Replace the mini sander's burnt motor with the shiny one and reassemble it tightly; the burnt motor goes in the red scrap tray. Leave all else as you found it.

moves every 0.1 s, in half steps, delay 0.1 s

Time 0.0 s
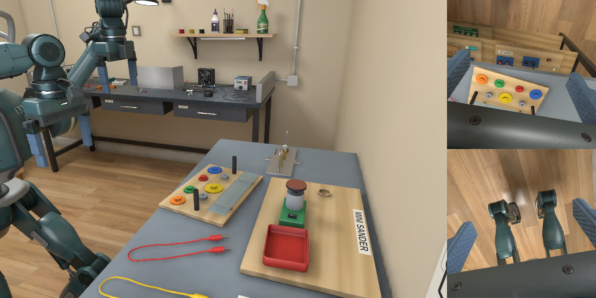C524 R410565404500600501461501408110e356524354 L423543473500600500539500592110e395510538

hold
R500494500 L500494500
R500482500e500482500 L500482500e500482500
R500466500e500464500 L500466500e500464500
R500454500e500456500 L500454500e500456500
R500450500e501456502 L500450500e499456498
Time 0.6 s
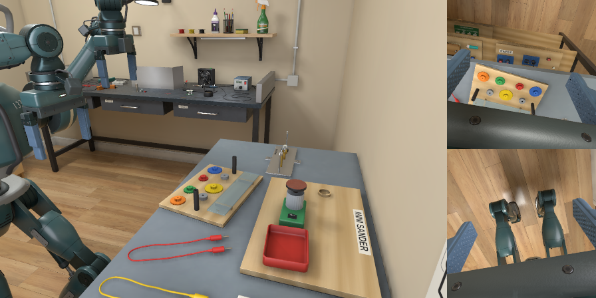C524 R410560404500600501461501408110e356520354 L423538473500600500539500592110e395506538

R500450500e499456503 L500452500e499456498
R500458500e500458500 L500458500e500458500
R500460500e500458500 L500458500e500458500
R500464500e499460498 L500464500e501460502
R500476500e500466496 L500476500e502466504
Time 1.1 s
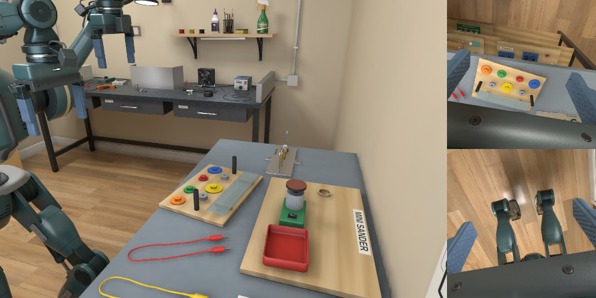C524 R410547404500600501461501408110e356508354 L423525473500600500539500592110e395494538

hold
hold
hold
hold
hold
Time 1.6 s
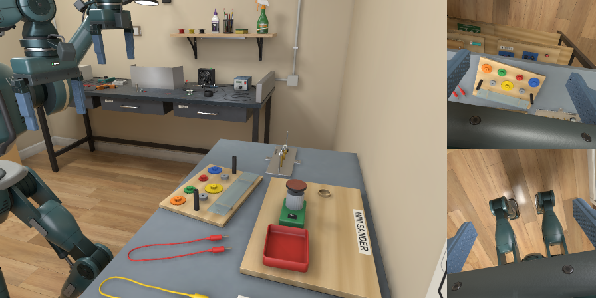C524 R410546404500600501461501408110e356504354 L423523473500600500539500592110e395490538

B501501499
B505504496
B511510490
B517516483
B523522478
B528526474
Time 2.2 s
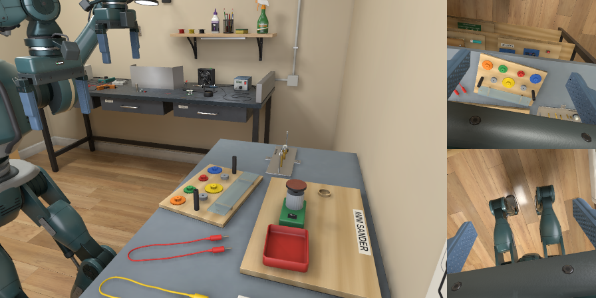C524 R415545403500600501458501409110e360504355 L430523471500600500543500590110e408490538

B532529470
B535532467
B537533465
B539534464
B538533465
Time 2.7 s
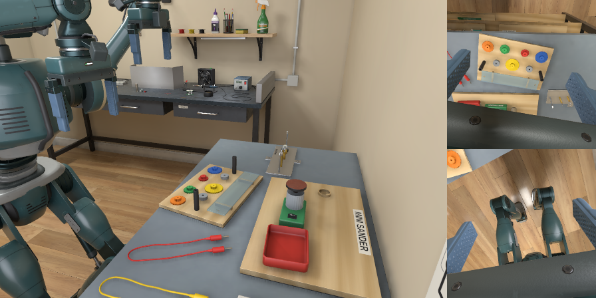C524 R430545400500600501448501415110e369504358 L453523466500600500552500585110e435490535

B536532466
B533530468
B530527472
B525523477
B519518482
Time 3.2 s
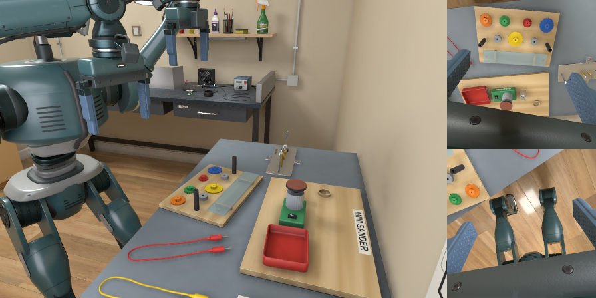C524 R447545394500600501438501422110e381504360 L478523457500600500562500578110e468490527

B513512487
B507506493
hold
hold
hold
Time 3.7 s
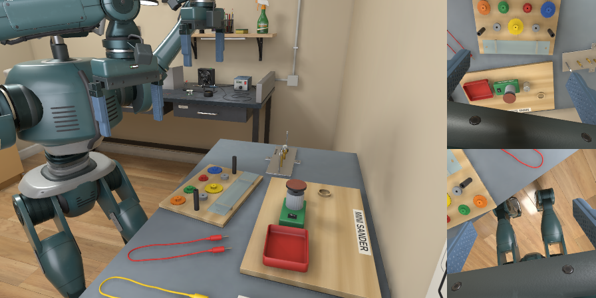C524 R452545392500600501435501424110e385504360 L485523453500600500565500576110e479490524

hold
hold
hold
L503498503498498501500
L510498504496498500500
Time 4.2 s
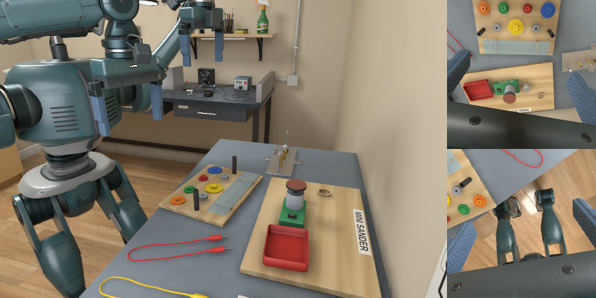C524 R452545392500600501435501424110e385504360 L485523453500600500565500576110e479490524

L516496508493496499500
L523494512490494498500e494504526
L529492518486490497500e491506534
L537492521483490496500e491514541
L543492525481488497500e493520544
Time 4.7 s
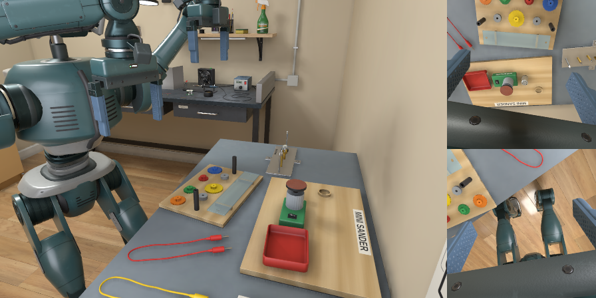C524 R452545392500600501435501424110e385504360 L490522456501600492561505579110e478492530

L549492529477488497500e493524551
L553494534474486496500e494530557
L558496539472486496500e494536557
L561498542471486497500e494544559
L564504543468486496500e494552559
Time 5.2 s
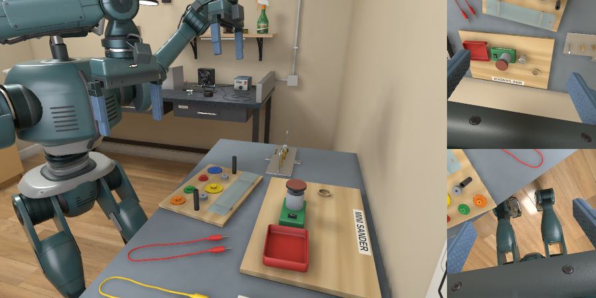C524 R452545392500600501435501424110e385504361 L504520464506595471552522582110e476499544

L565510540468488496500e497560555
L566516537465488495500e500568552
L566522533464490496500e502576547
L565528525464492496500e509584537
L561534511464494496500e513588527
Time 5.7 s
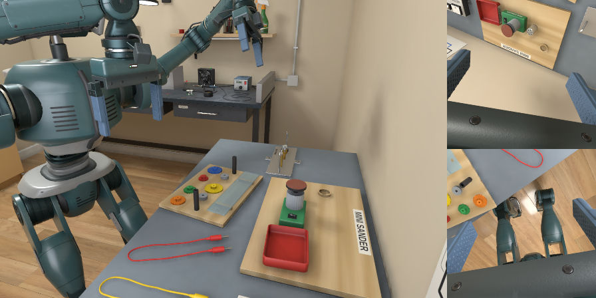C524 R452545392500600501435501424110e385504360 L521524474513581443544547576110e476517558

L558540493464498496500e518592516
L553542476465502495500e525596503
L548544458467506494500e533594486
Re500500500 L541546444470512491500e538590471
L541552437478522483500e544584455
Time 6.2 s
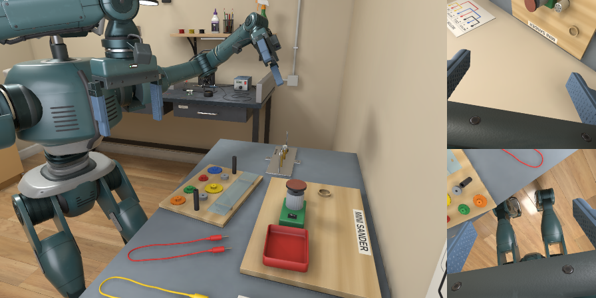C524 R452545392500600501435501424110e385504360 L536534470515557419546568557110e482542561

L538558436487532473500e546568444
L533568438496538469500e542554439
L525568442501540467500e537540439
L517564437502542464500e537526434
L507560430503546460500e536518431
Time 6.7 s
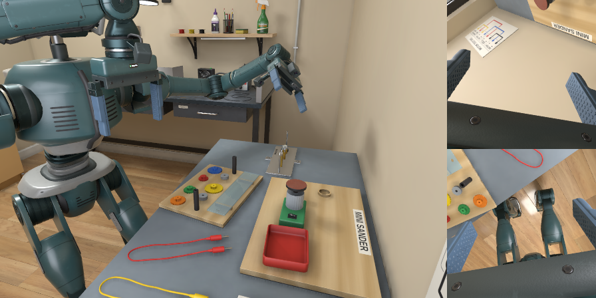C524 R452545392500600500435501424110e385504361 L546553451498546411578557527110e496561542

L499556425502548458500e534510427
L493550421501550456500e532504421
L486542419502552454500e529492420
L481536419502552454500e528482417
L478528422501554452500e520476420
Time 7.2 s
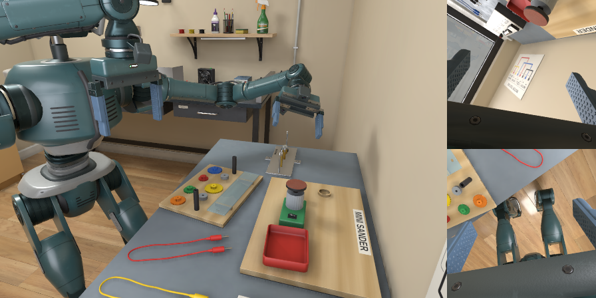C524 R452545392500600500435501424110e385504361 L544565432477551417596524488110e503561525

L475522426501554450500e517470421
L476514432499554451500e510464426
L477506440500554452500e509456423
L482498447501552452500e502452428
L485492454501552452500e499452431
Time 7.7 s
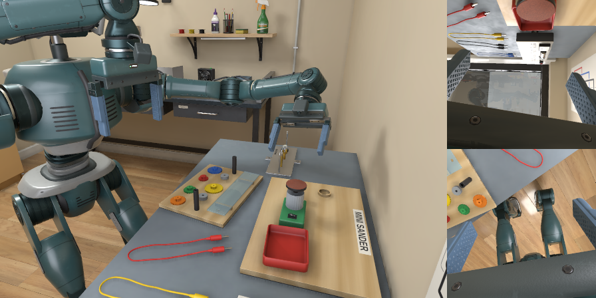C524 R452545392500600500435501424110e385504361 L538570413464564432579483441110e507553503

L486488462502550454500e494448435
L491484469505550455500e487446438
L494484476507548454500e487446443
L497490484510544457500e482452453
L502496495516540461500e481458456
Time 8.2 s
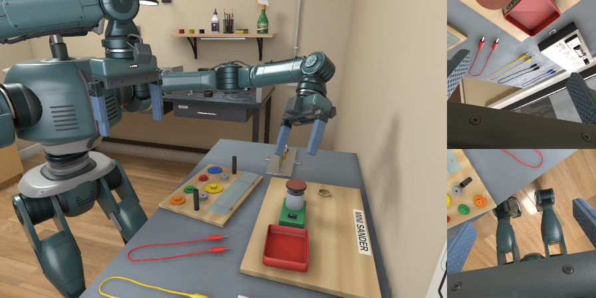C524 R452546392500600501435501424110e385504360 L535567403468581452530460413110e504539485

L507506506520534465500
L511518511525526472500e482474467
L513522516527518476500e484478472
L512518519524516479500e487484479
L513516521523514482500e488490481
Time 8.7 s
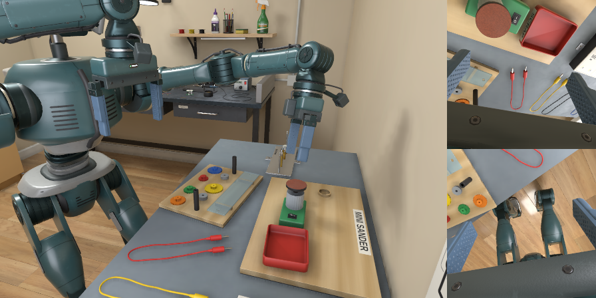C524 R452545392500600501435501424110e385504360 L537569404484596477493475403110e499530475

L515512520520510485500e489490485
L513508516518508486500
L511506515514508487500
L507504512511506491500
L507502510508504494500
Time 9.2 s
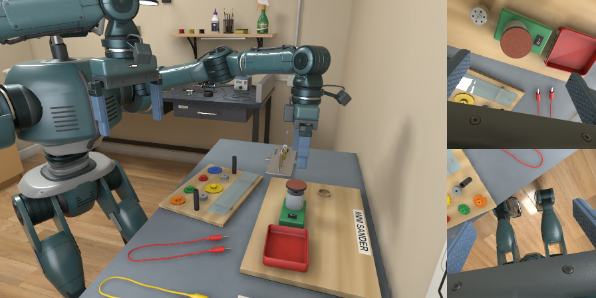C524 R452545392500600501435501424110e385504361 L540572409497600495481494402110e497528471

L505500507507504495500
hold
hold
R525514507495496493500 L500504500500500500464
R554530514488492488500 L500510500
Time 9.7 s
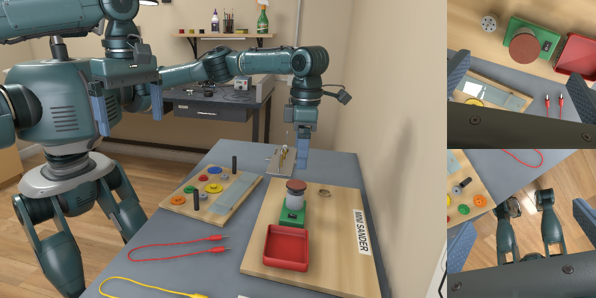C524 R452545392500600501435501424110e385504361 L541572411500600500478500402110e497527471

R578542521483488481500 L500516500
R593548524482486477500 L500518500
R596550527481484475500 L500520500
R599550528482484473500e552512537 L500522500e501502502
R599550528483484470500 L500522500
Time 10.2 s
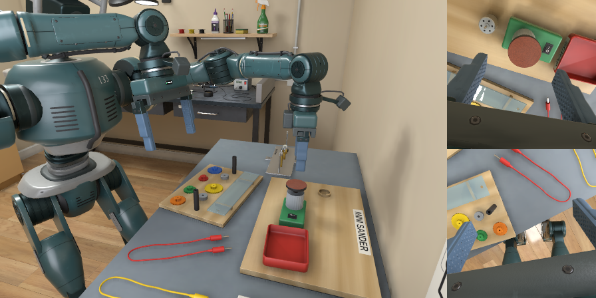C524 R472556397518598487443499418110e398507367 L541576411500600500478500402074e498529472

R599550528483484470500 L497520499
R599550530486486471500 L500522500
R602548531486486471500 L500520500
R600548532485484469500 L500516500
R598548531487484469500 L500512500
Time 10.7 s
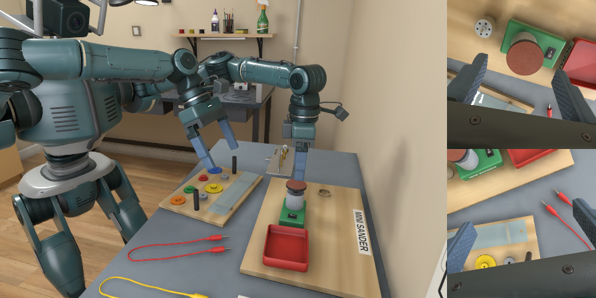C524 R500570405544587477455500411110e412513378 L541582411500600500478500402074e498531473

R591554527490486472500 L500510500
R584562525492486475500 L500508500
R563568517494490481500
R543570510496494486500
R525564503
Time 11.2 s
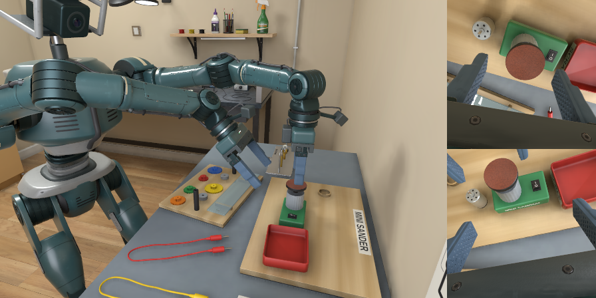C524 R522586412565572476466500406110e423527388 L541584411500600500478500402074e499532473

R514552498
R506530498499500498500
hold
hold
hold
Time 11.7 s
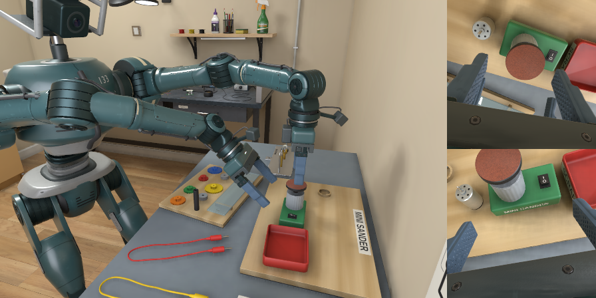C524 R526597412568569476467500406110e426535391 L541584411500600500478500402074e499532473

hold
hold
R516516491
R532534482 L499504498501500502490
R537542484e514558522 L498524494
R534540488e511564521 L494542492
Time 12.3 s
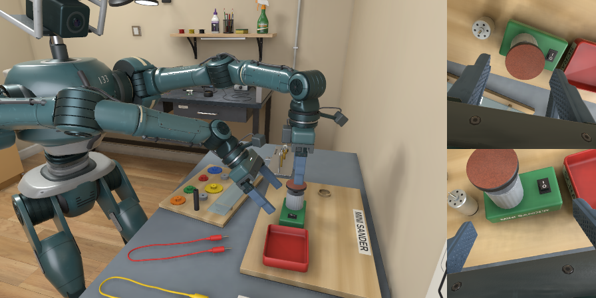C524 R531601409568569476467500406110e427539393 L541585411500600500478500402064e499532473

R528532490e508554525 L496540495
R520524491 L499528498
R510512498 L501514502
R504504498
L500500500
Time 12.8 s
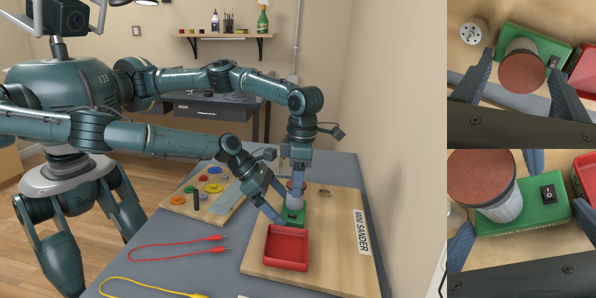C524 R536608407568570476467500406110e429551398 L541593410499600500478500402064e499535472

R500500500500500500460 L500500500500500500460
R498500501500500500460 L500500500500500500460
R500500500500500500460 L500500500500500500460
L500500500500500500460
L500500500500500500490
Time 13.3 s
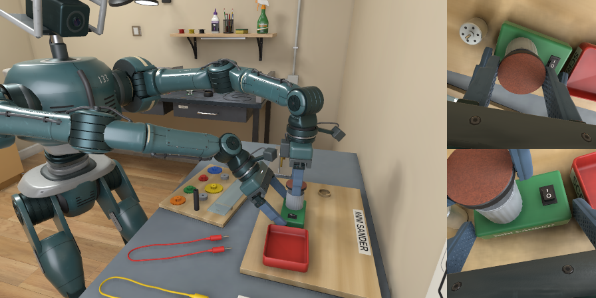C524 R536608407568570476467500406107e429551399 L541593410500600500478500402048e499536472

R499500503500500500460 L500500500500500500490
R500500500500500500490 L500500500500500500490
R500500500500500500490
R500500500500500500490
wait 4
R500504500
R501508502 L500498500
R501514502 L500494500
R500518500 L500488500
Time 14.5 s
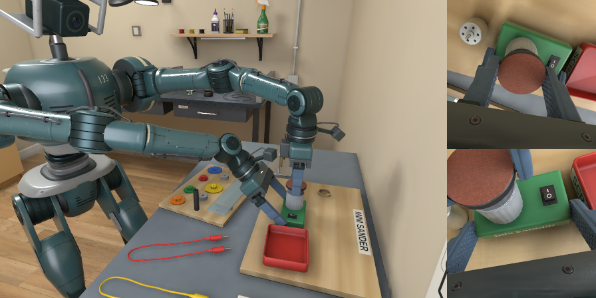C524 R536608407568569476467500406104e429551399 L540593410500600500478500402048e499536472

R500522500 L500480500
L502472499
L502472499
L502484499
L504484498
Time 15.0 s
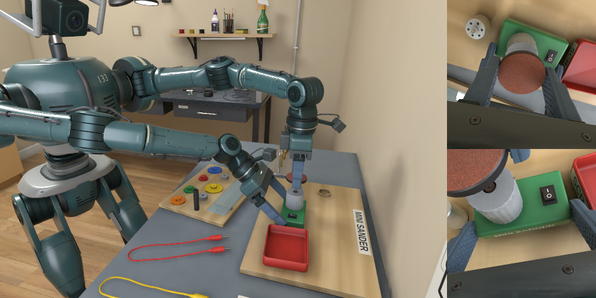C524 R536608407569569476467500406104e429551399 L540587410500600500478500403048e499533472

L504486500
L502492499
hold
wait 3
L504504498
L506506498
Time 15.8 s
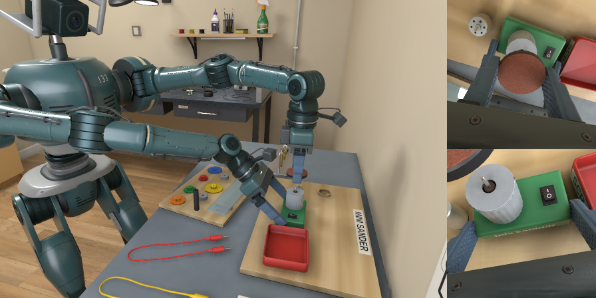C524 R536608407569569476467500406104e429551399 L540584410500600500478500402048e498532472

hold
hold
hold
R500520500 L499508529500508500500
R501516502 L494514563500516500500
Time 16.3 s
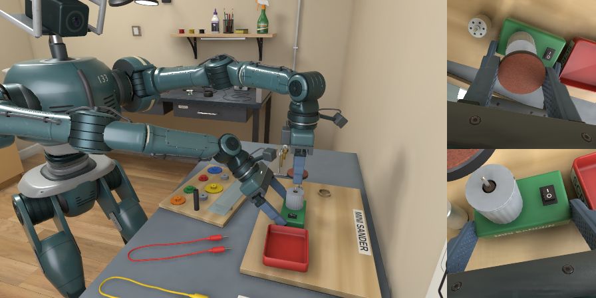C524 R536608407569569476467500406104e429551399 L540585410500600500477500403048e498533471

R500512500 L490516589499520503500e531486615
R498510501 L487518597499524503500e521488617
L484520602501526502500e512494616
L483524598500526500500
L487542573500520500500
